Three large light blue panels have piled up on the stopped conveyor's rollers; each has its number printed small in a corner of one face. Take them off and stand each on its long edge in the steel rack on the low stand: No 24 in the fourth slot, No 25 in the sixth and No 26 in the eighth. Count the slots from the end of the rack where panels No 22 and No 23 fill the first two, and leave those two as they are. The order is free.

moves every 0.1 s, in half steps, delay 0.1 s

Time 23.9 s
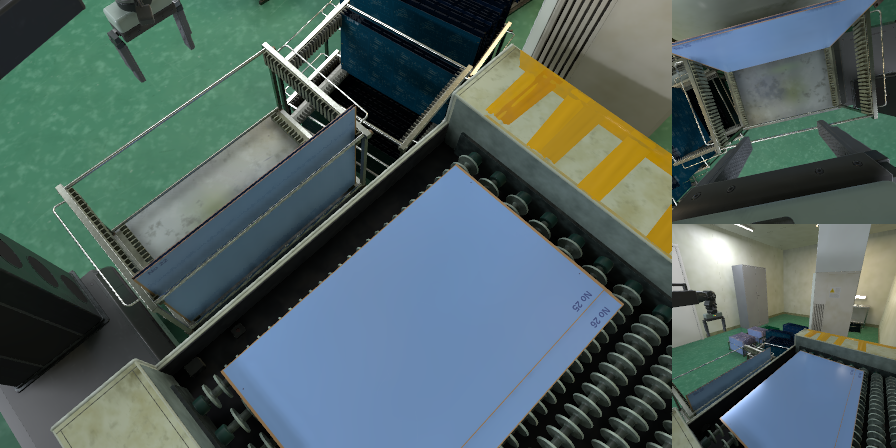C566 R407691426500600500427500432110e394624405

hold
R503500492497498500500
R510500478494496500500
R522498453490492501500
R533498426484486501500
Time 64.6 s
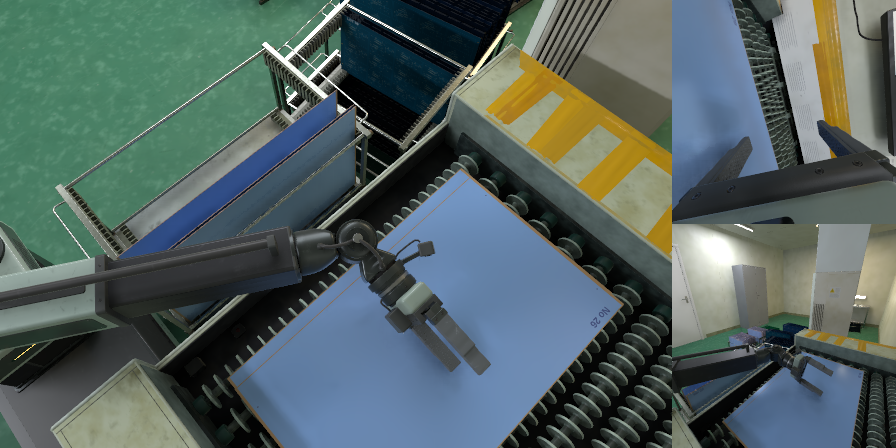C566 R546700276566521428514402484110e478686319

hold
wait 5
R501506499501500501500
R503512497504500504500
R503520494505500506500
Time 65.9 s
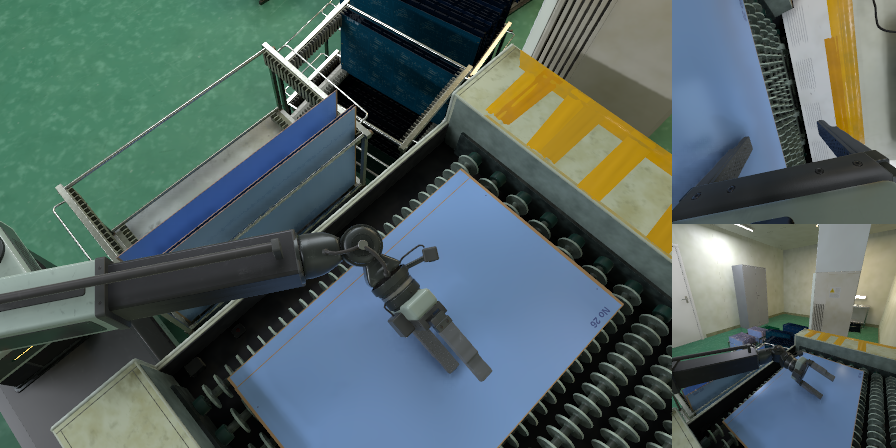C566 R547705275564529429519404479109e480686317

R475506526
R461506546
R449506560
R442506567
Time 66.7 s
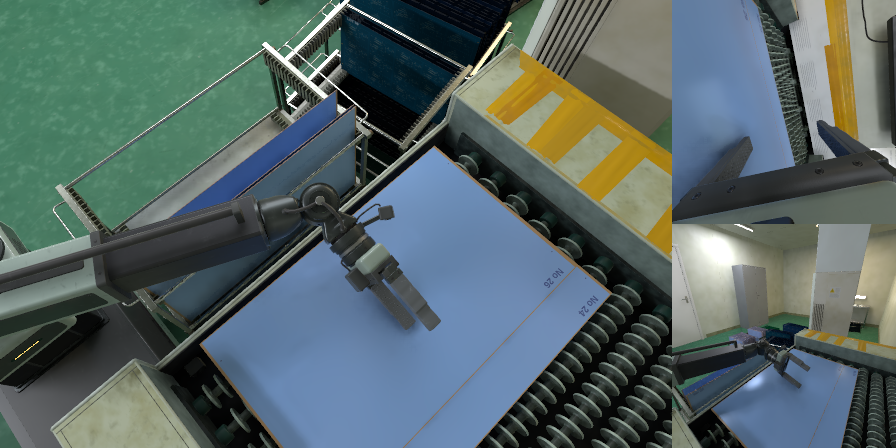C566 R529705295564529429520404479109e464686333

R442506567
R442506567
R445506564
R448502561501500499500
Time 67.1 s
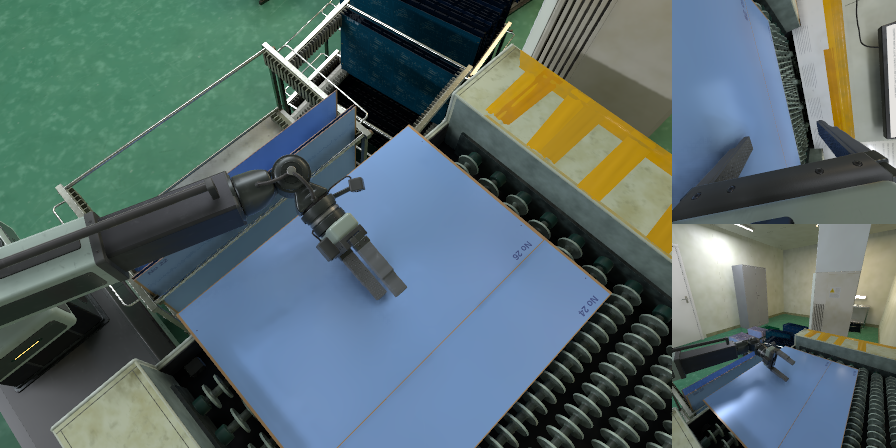C566 R516705309564529429520404479109e452686345

R452496554499500499500
R463484542495500494500
R467472535492500491500
R455480549
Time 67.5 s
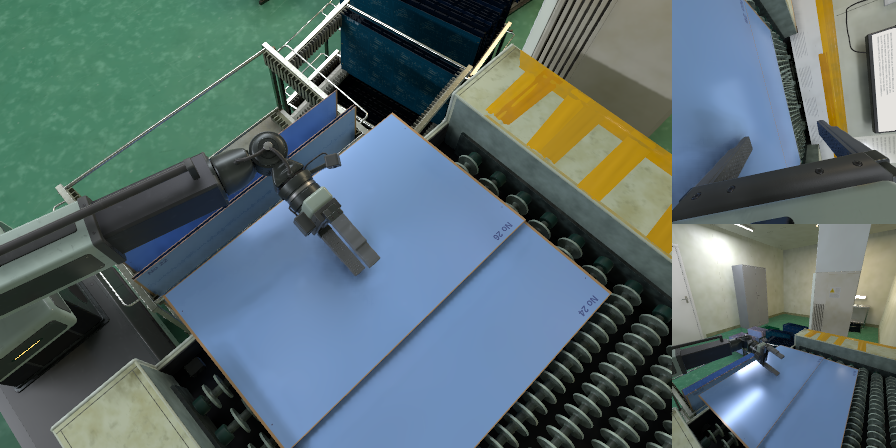C566 R507702320565525428517403481110e442686355

R442490567497500497500
R433496575
R431500576
R430500577
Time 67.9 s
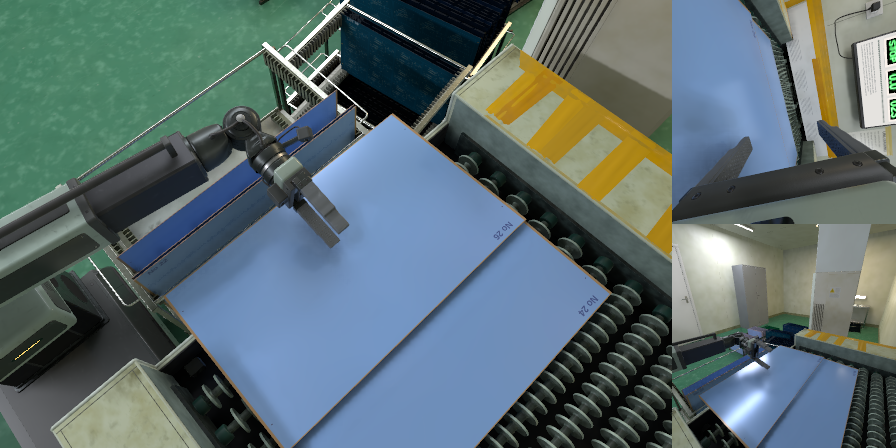C566 R494700334566522428514402483110e431686366

R428500579
R430500577
R430502577
R433502575
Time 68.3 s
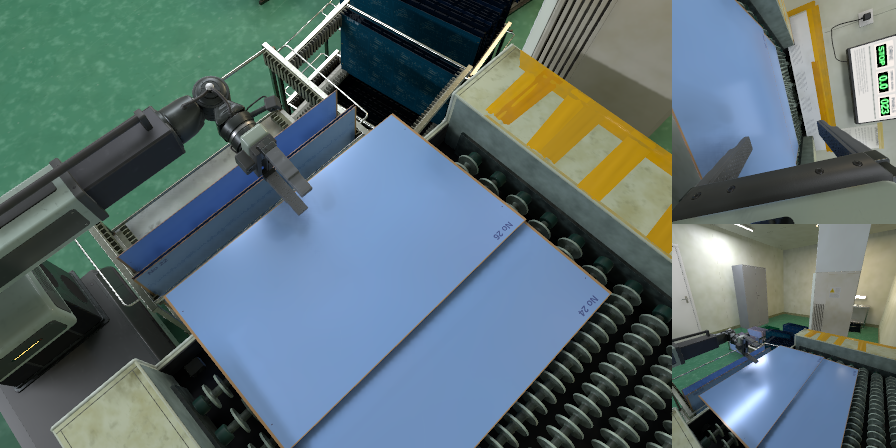C566 R478700352566522428514402483110e417686381

R439508569503500503500
R460530545509500510500
R484552518518500516500
R503570497523500522500
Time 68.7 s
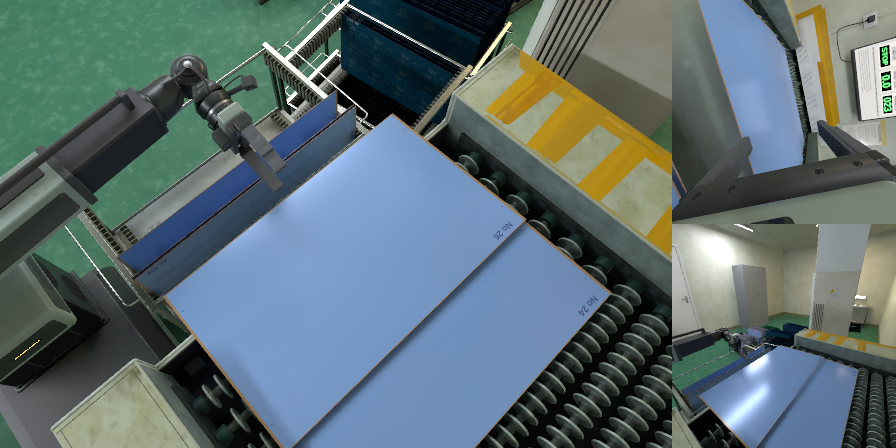C566 R467705364565528429519404479110e407686392

R515578484526502525500
R528578469529502525500
R537574461527500524500
R531558463523500519500
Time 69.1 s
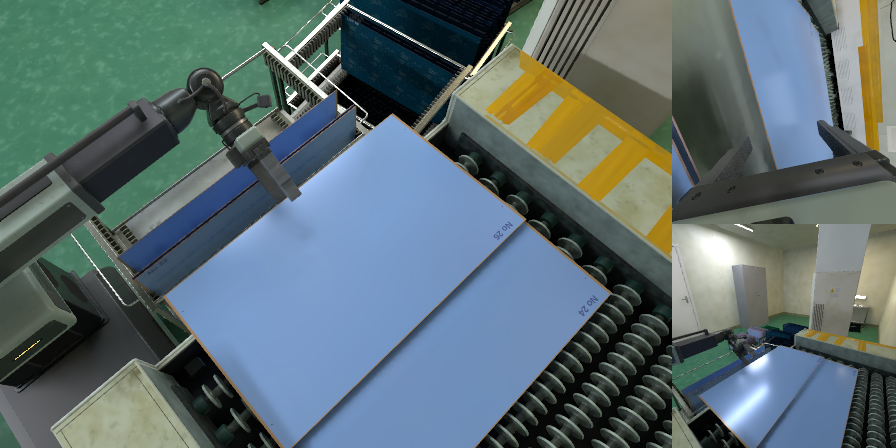C566 R471721359557552436535415461110e414686386

R521540475516500515500
R510522488
hold
hold
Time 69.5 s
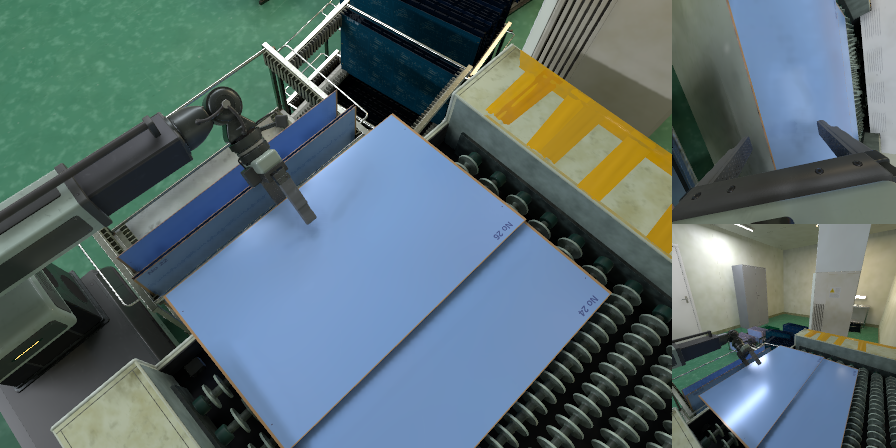C566 R475728354552563442542422453110e422686377

hold
R510500488
R522498474
R533498462
R537496458
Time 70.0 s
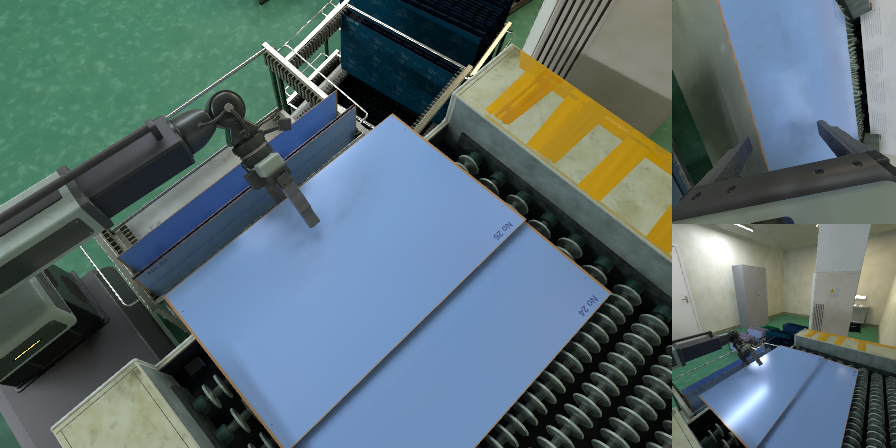C566 R478728352552563442542422453110e424686374

R534488461496500496500
R525478471492498491500
R513462485485498487500
R504450496481500482500
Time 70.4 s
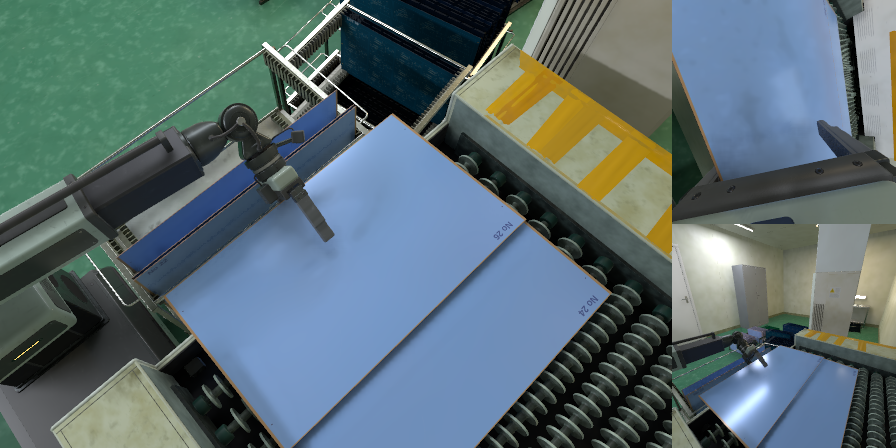C566 R484726344553560441540420455110e429686369

R500444500480500481500
R500442500480500481460
R499440501480500481460
R497442503481500482460
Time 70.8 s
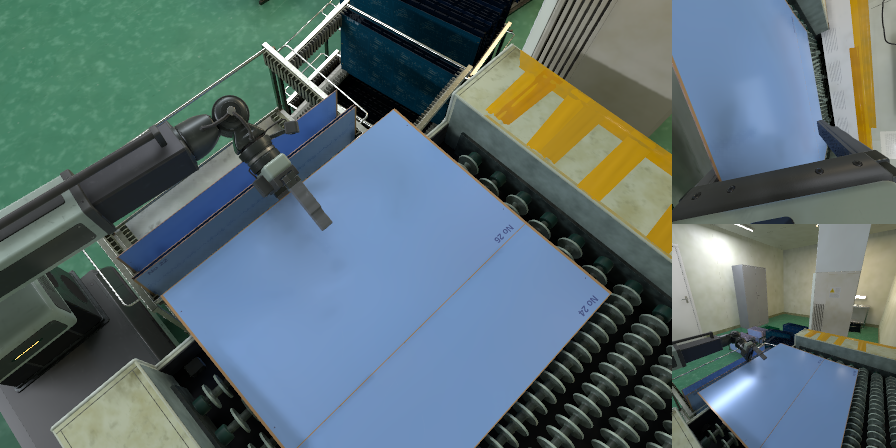C566 R485714343561542433528409469110e425686372

R497450503484502485500
R497462503488500490460
R499480501492500494460
R499494499499500499460
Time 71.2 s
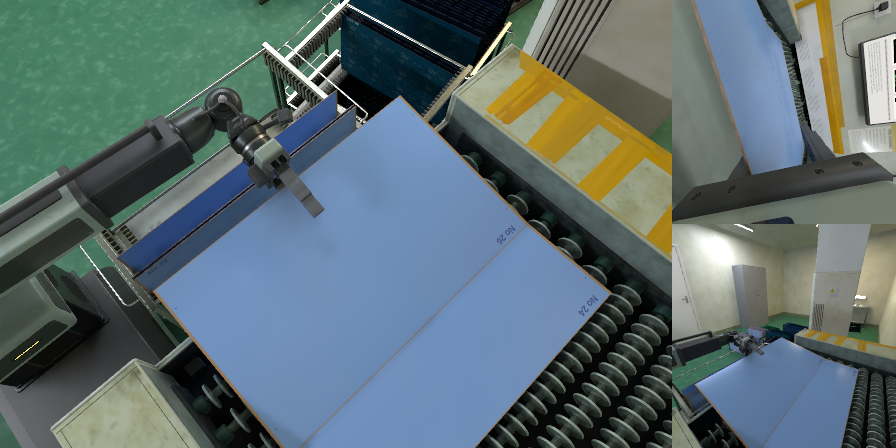C566 R485703344565526429518403481047e422686375

R500500500500500500469
hold
hold
hold
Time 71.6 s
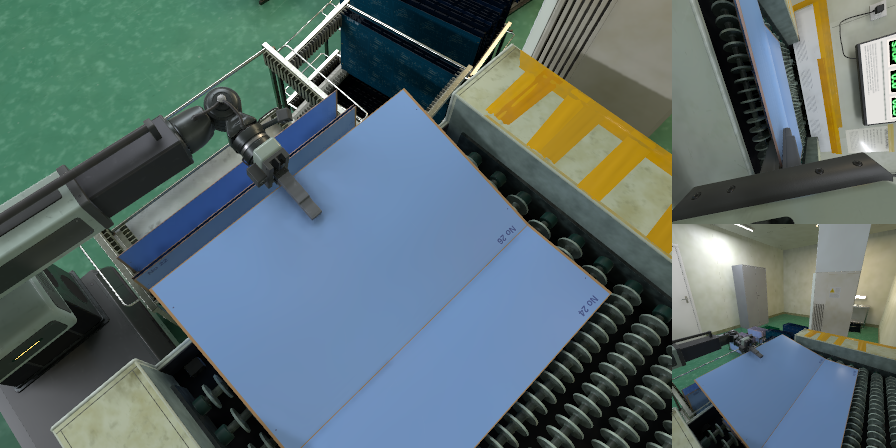C566 R485703344565526428517403481002e422686375

hold
R500488500
R500482500e499486501
R499474499e499480501
R497464500e499474501
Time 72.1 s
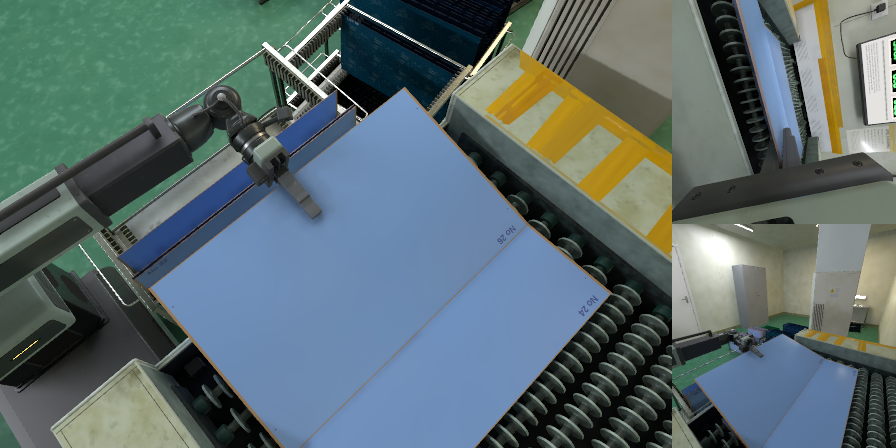C566 R485702344565527429518404480001e423684375

R497452500e497466503
R499442501495500494500e497460503
R500436500493500493500e497458503
R500434500493500493500e497460503
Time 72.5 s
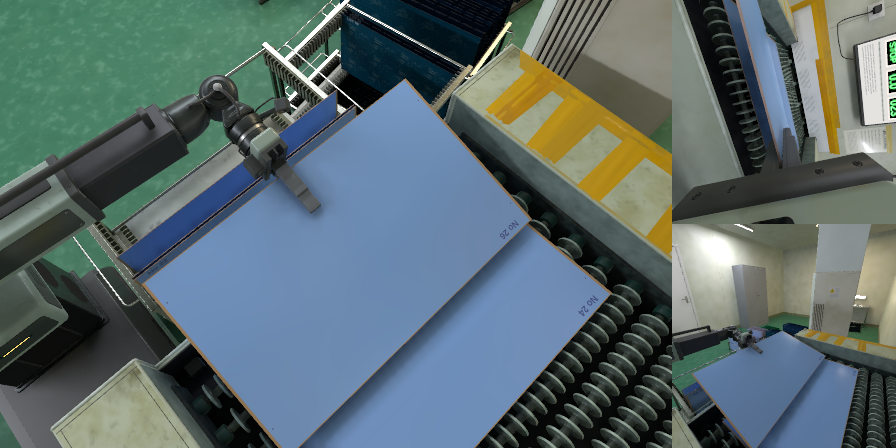C566 R485695344565527429518404480001e422677375

R499432499e497458503
R499432499495500494500e497456503
R500436500e497456503
R500438500e500456503
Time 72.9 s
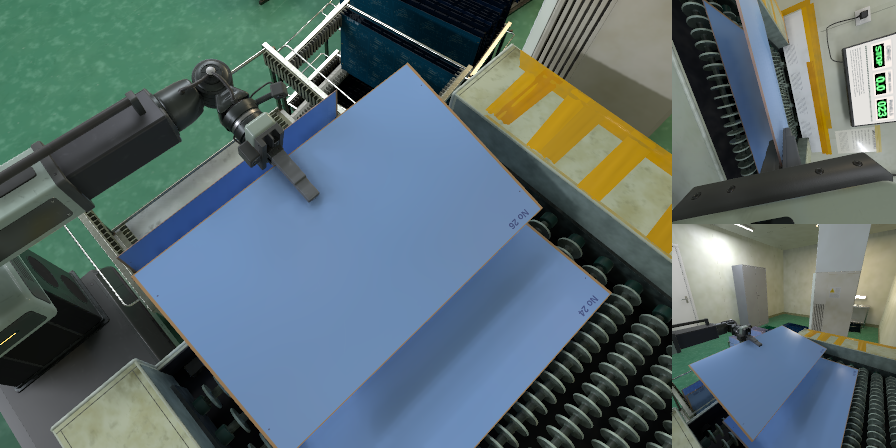C566 R485683344565525428517403481001e422668375

R499440499e499456501
R499438499e499456501
R499438501e497456503
R499438501e497456503
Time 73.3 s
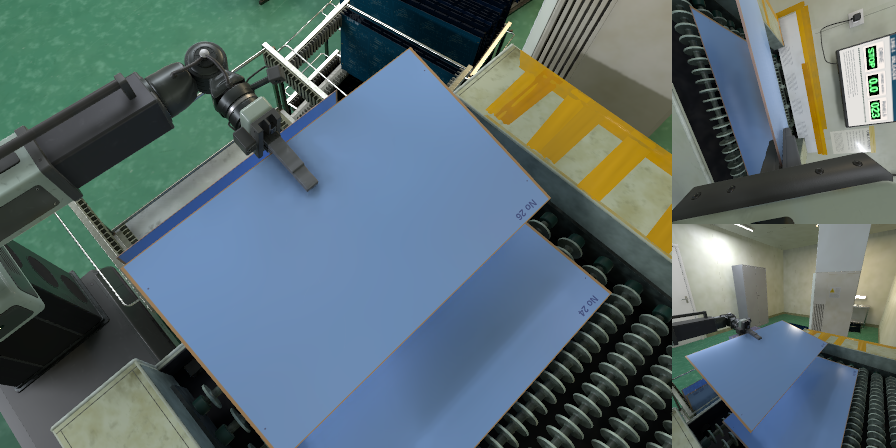C566 R485673344565525428517403481001e422658375

R499440499e499458501
R499438499e499456501
R499438499e499456501
R500436500495500494500e500456503
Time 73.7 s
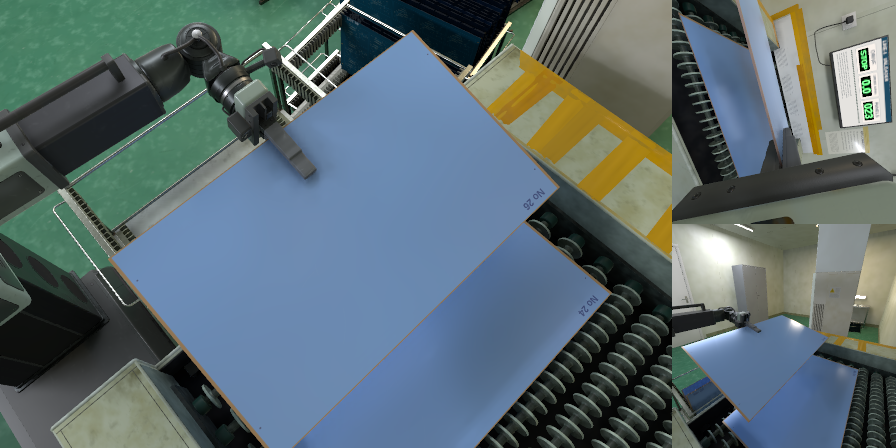C566 R485664344565525428517403481001e422648375

R500440500e499458501
R499444499e499460501
R497446500e499460501
R499446499e500460503
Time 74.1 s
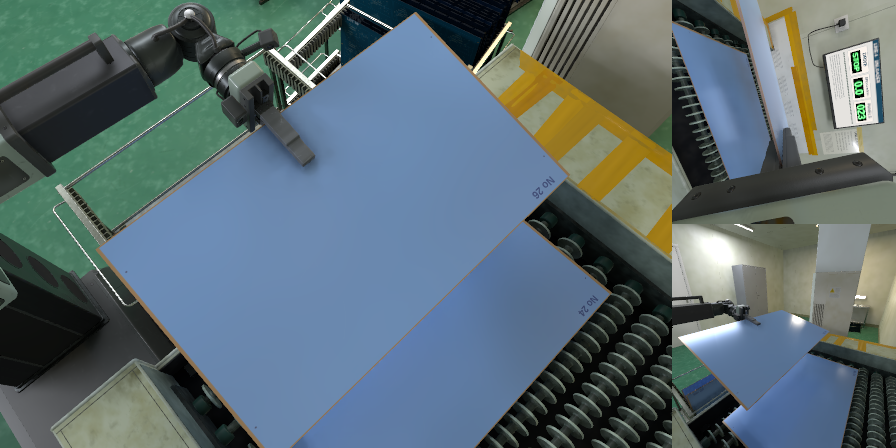C566 R485654344565525428516403482001e422638375

R500446500e500462503
R500444500e500460503
R499444501e499458501
R497442500e499460501
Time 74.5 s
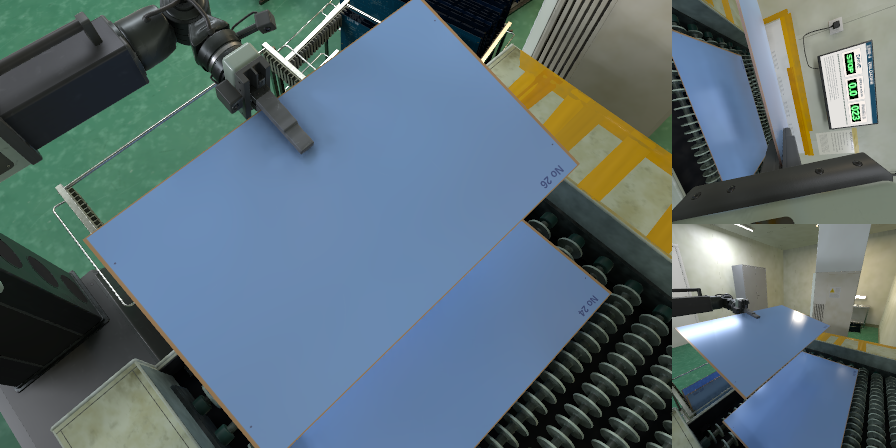C566 R485645344565525428516403482001e422630376

R499444499e499458501
R499446499e499460501
R500448500e500462503
R500448500e500462503
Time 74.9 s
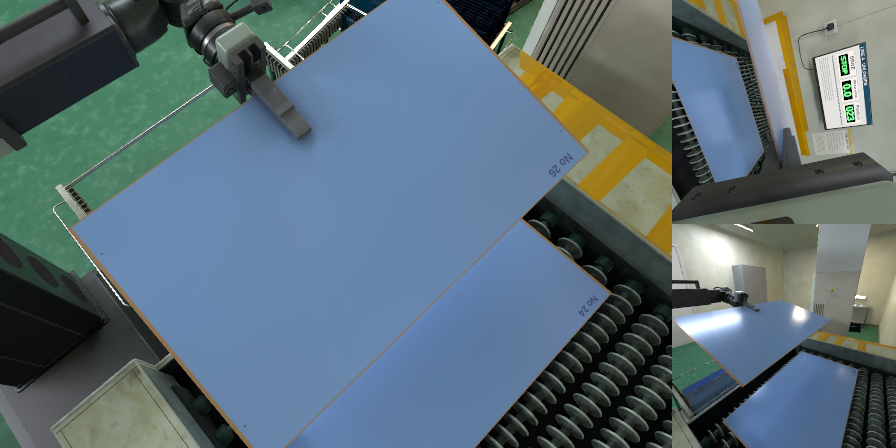C566 R485637344565525428516403482001e422621375

R499444499e499462501
R499442499e499458501
R497444500e499458501
R499446501e499460501
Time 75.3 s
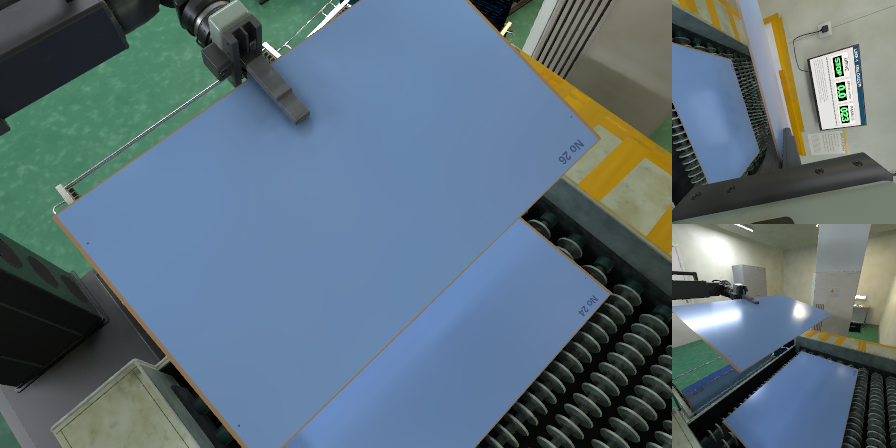C566 R485628344565525428516403482001e422612375

R500446500e500460503
R499444499e499462501
R499444499e499460501
R497444500e499460501
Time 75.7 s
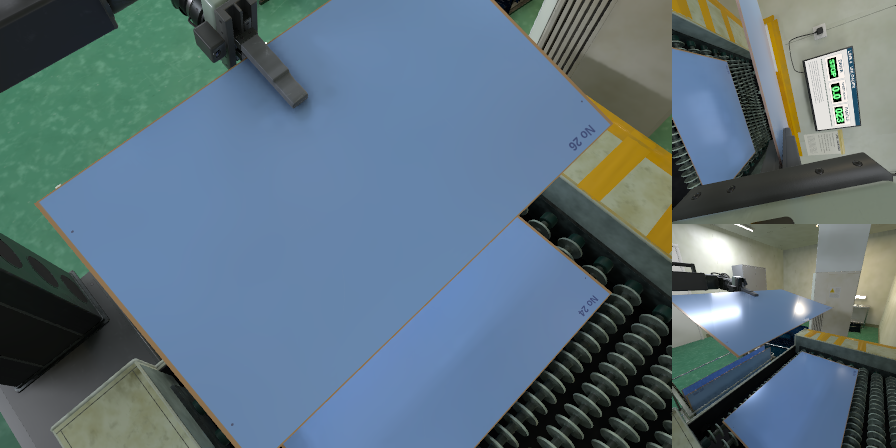C566 R485619344565525428516403482001e422604375

R499446501e499460501
R500446500e500460503
R499444499e499460501
R499448499e499460501
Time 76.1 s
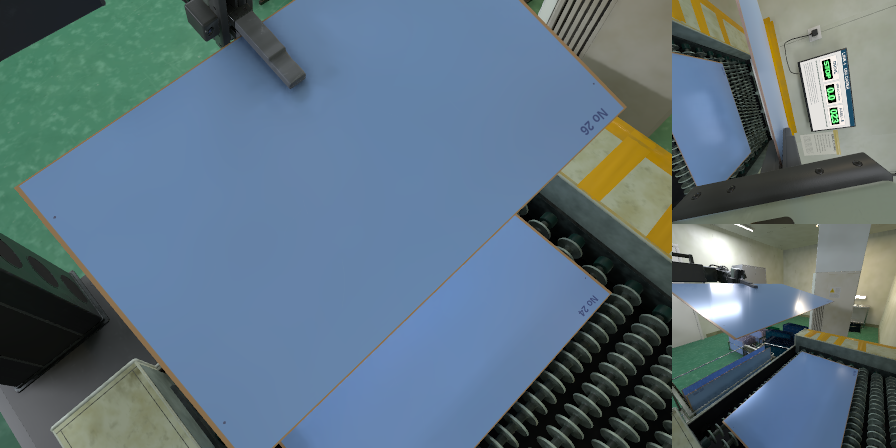C566 R485611344565525428516403482001e422595376

R499454499e500462500
R500462500e500466500
R499470501e500472500
R497476500e500480500
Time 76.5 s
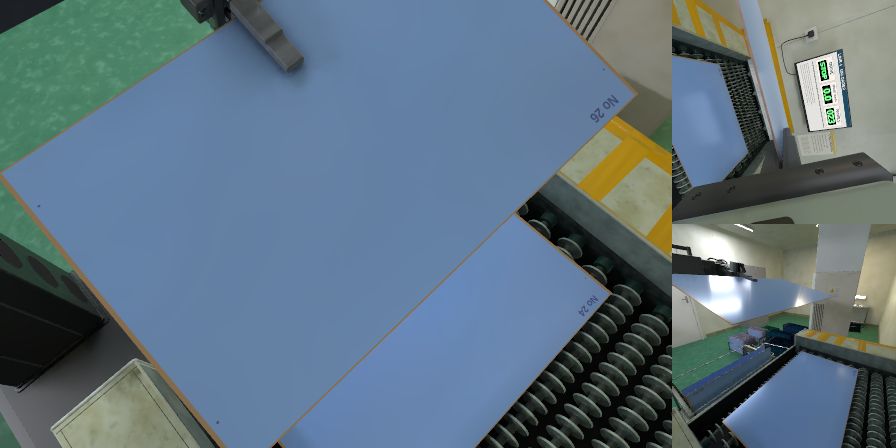C566 R485605344565525428517403481001e422588375

Re500486500
Re500490500
Re500490500
Re500490500
Re500490500
Re500490500
Re500490500
R500488500496500496500e500488500
R499494501497500497500e501488499
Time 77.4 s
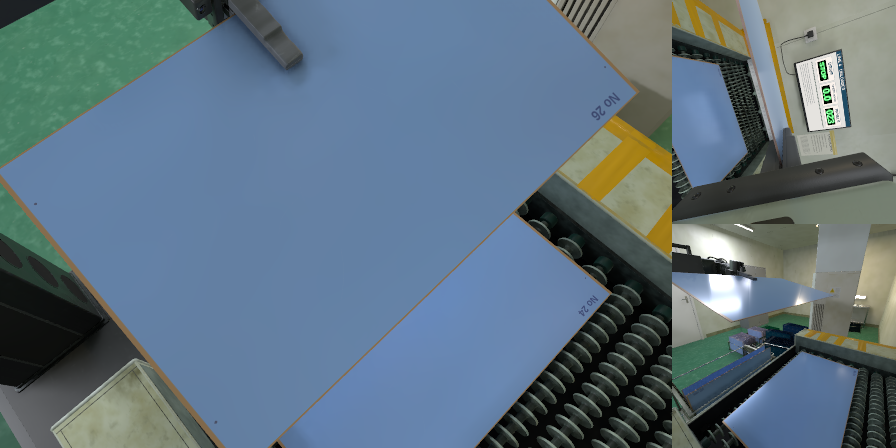C566 R485604344565525428517403481001e422587375

R497502503500500500500e501488499
R496518504504500504500e503488497
R493534507511500509500e504488496
R488546511515500513500e506488495
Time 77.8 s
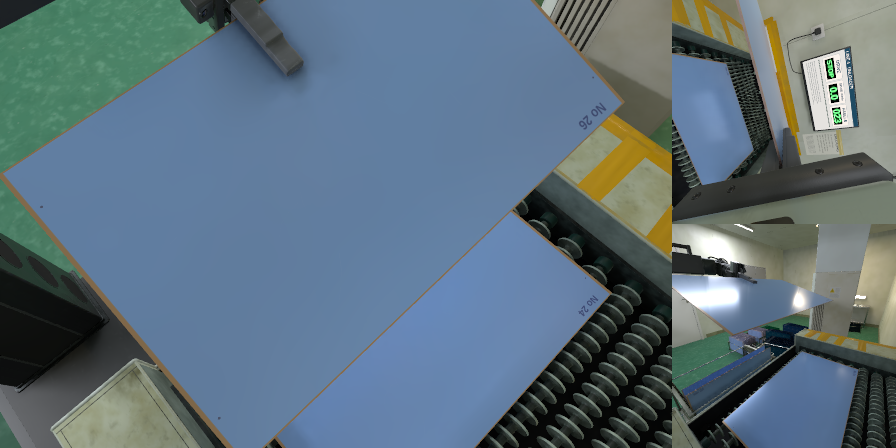C566 R485608344564532430521405476001e423587375

R485550516518500516500e506488495
R482552522518500516500e509490495
R479550525519500515500e506490495
R475550529520500517500e506492492
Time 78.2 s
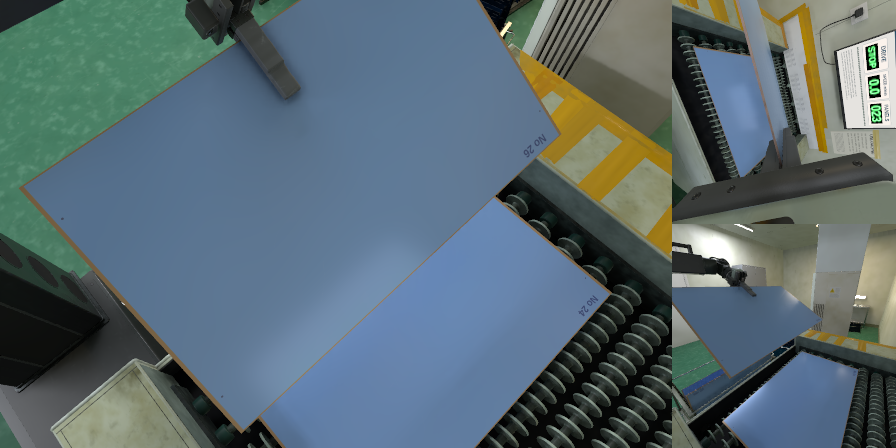C566 R482623348557554437536416460001e424586374

R472548531520500519500e507492493
R470544533519500518500e509494495
R467540535520500517500e507496493
R464538538520500517500e507496493
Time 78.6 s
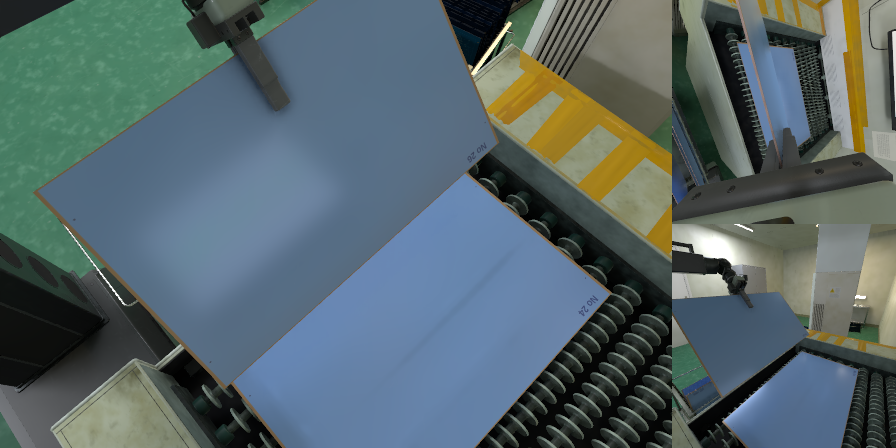C566 R476636355545574450550433445001e426586372

R464534538520500519500e512496492
R469532537520500519500
R470528535520500519500
R470522533520500519500
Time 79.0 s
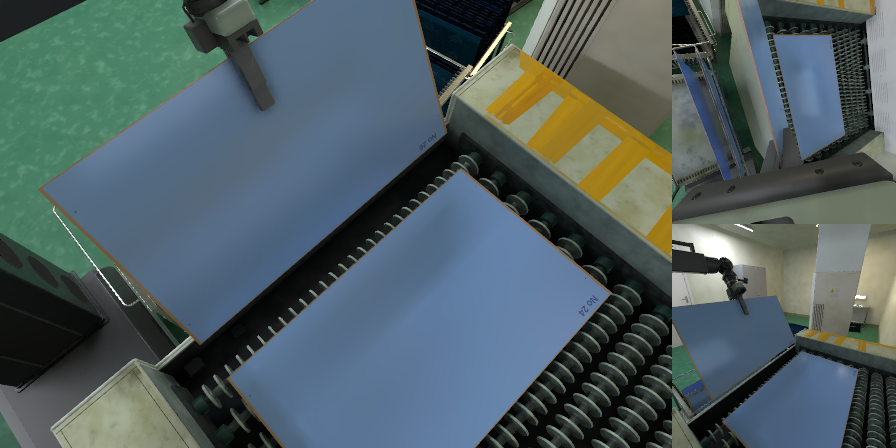C566 R469646363530590467561456434001e429586370

R470518533523500519500
R472514531522500518500
R473510530519502518500
R478504526518500516500
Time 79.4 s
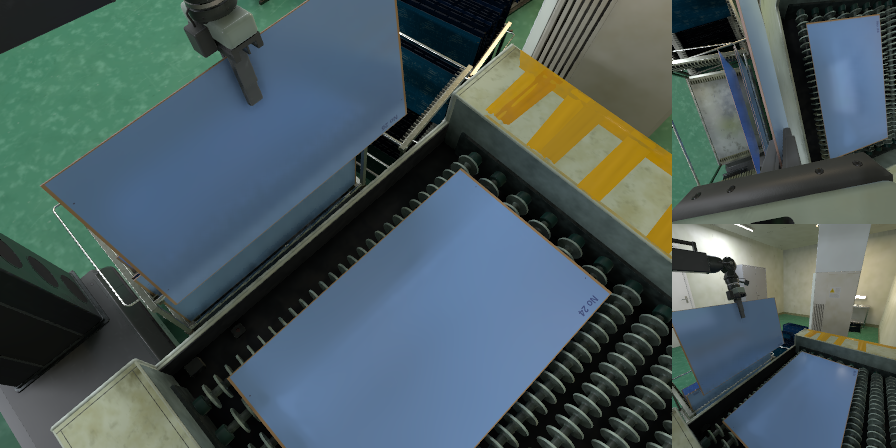C566 R463651371514598486566480428001e433585366

R482502522514500512500
R487500512510500508500
R493500507504500504500
R497500503
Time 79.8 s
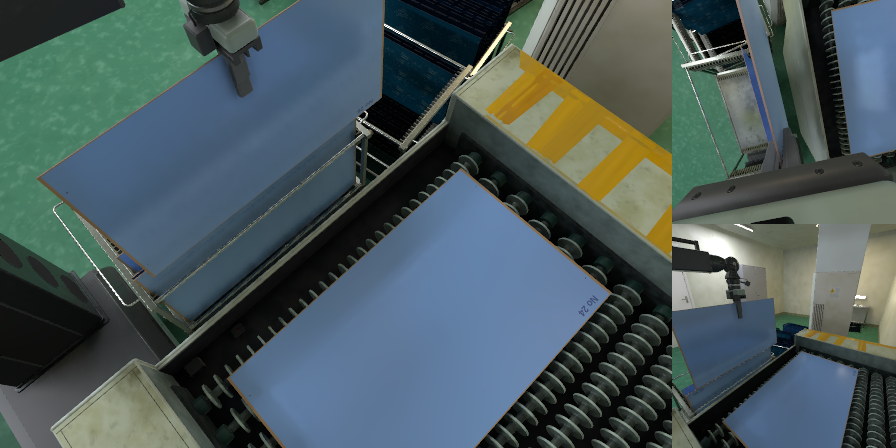C566 R458652375503600497568496426001e436585364

R497498500501500501500
hold
R501500499503500500500
R500500500
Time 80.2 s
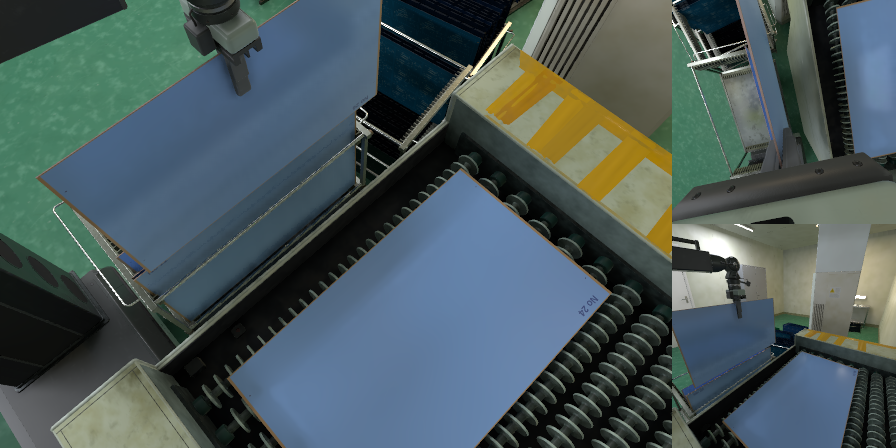C566 R458652376501600499568498426001e436585363

hold
R496498501500500503505
R490498504
R481498509
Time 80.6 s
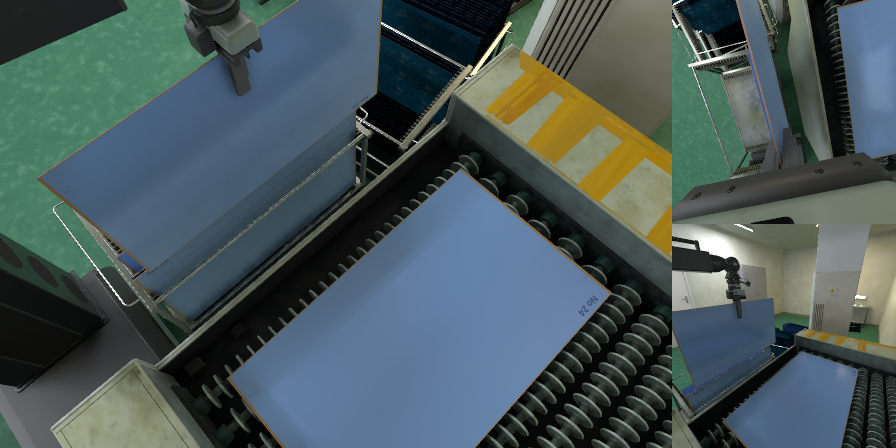C566 R458652376500600499568499426001e437585363

R464498520
R448498526
R442500528500500503500
R442500531
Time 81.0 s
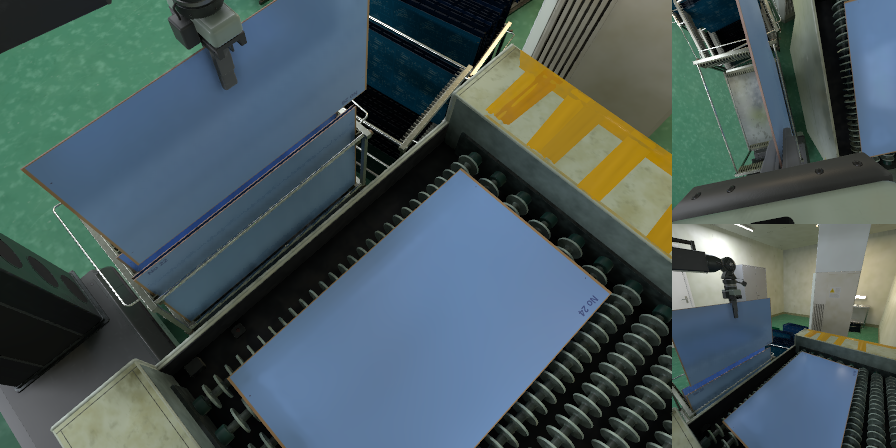C566 R451652380500600499567499426002e430585366

R443500533499498501500
R448498532499498501500
R460498531498500504500
R473498530498500504500
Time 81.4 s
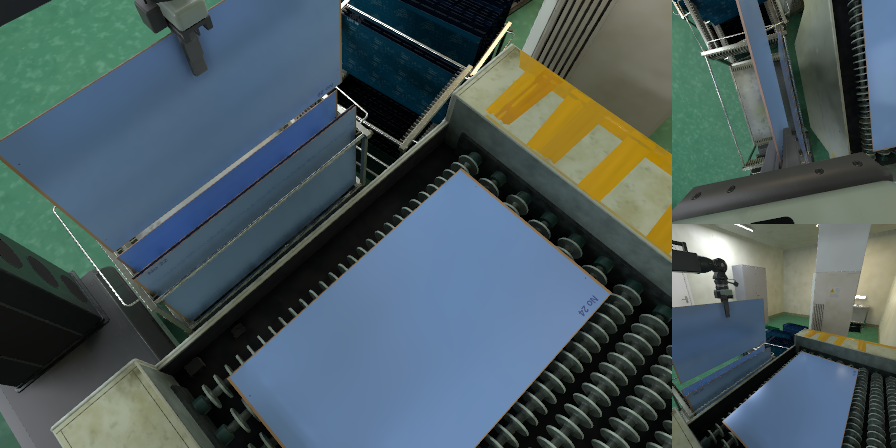C566 R438652387499600498568499427002e420585372

R483500529
R488500525500500500500
R489500515499500501500
R494500508
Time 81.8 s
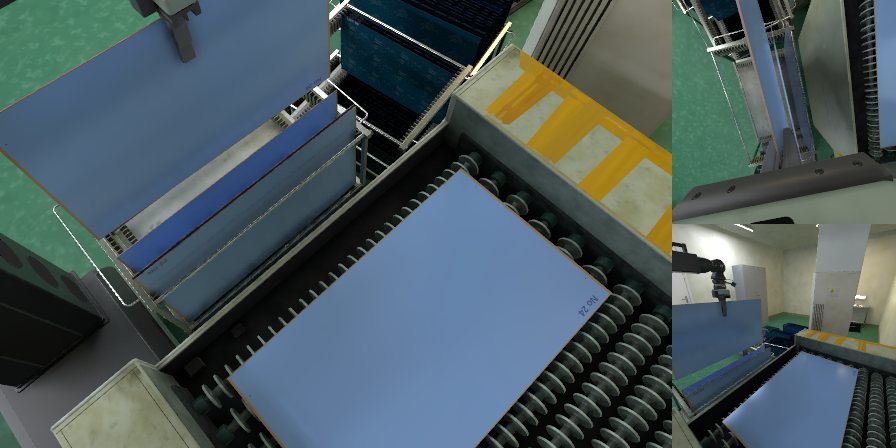C566 R434652393497600497568500426002e417585378

hold
hold
hold
R500498500
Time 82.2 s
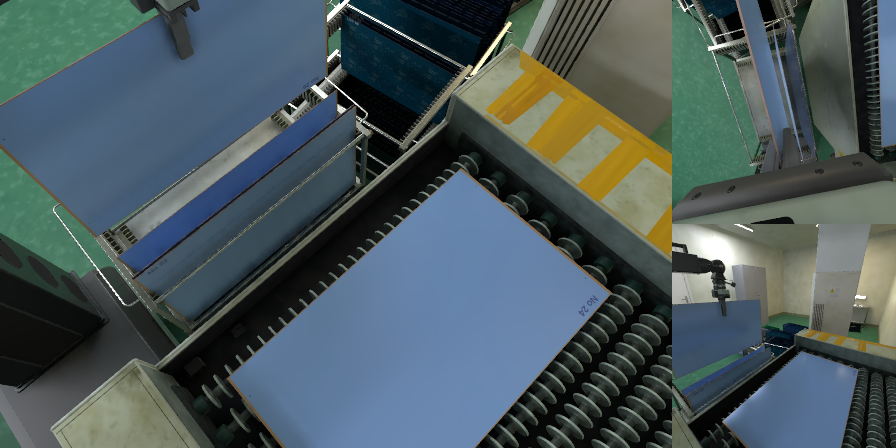C566 R433652394496600496568500426002e417585380

hold
hold
hold
R499500499e503506500
R499510499e503516500
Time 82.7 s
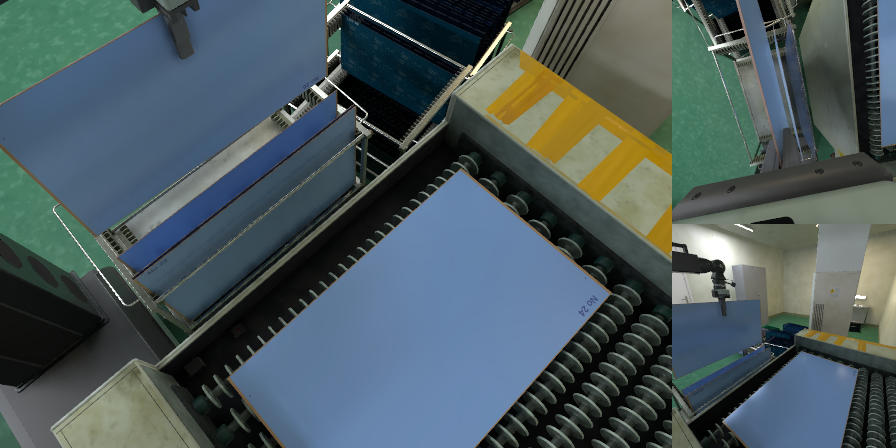C566 R433652395496600496568500426002e417585380

R500524500e503528500
R500538500e503536500
R500550500e501542499
R499554499e501544499
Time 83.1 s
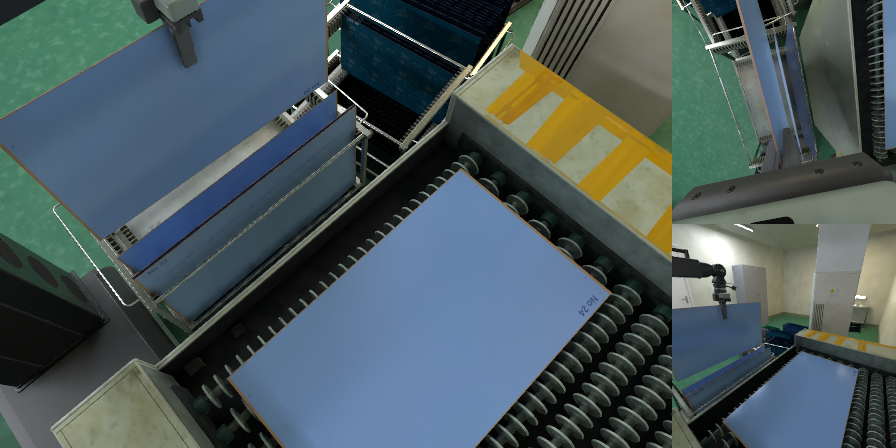C566 R433658395496600496568500426002e417590380

R499552499e501544499
R500552500e503542500
R500550500e503544500
R500550500e503544500
